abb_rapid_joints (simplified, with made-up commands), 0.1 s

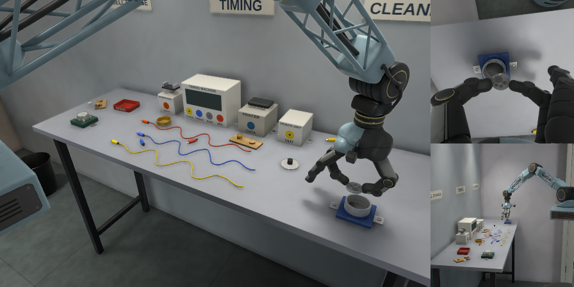R joints 44 59 19 75 -21 49 -111, 738 -449 77, 1 0 -100, -2 100 0, 31, tips 0 -31 158, 30 100 174, 0 23 160, -30 100 173. Torso joints 612. Camera 83 -614 578, 62 59 -52, 67 -74 -5
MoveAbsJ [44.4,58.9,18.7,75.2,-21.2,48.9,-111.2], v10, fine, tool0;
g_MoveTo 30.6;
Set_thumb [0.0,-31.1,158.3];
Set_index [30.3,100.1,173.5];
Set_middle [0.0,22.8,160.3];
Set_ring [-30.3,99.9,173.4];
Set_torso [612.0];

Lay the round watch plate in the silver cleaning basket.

MoveAbsJ [45.2,60.1,18.4,73.9,-21.1,49.1,-111.6], v150, fine, tool0;
g_MoveTo 15.7;
Set_thumb [0.0,-27.3,156.9];
Set_index [30.3,100.2,173.5];
Set_middle [0.0,17.6,158.1];
Set_ring [-30.3,100.0,173.3];
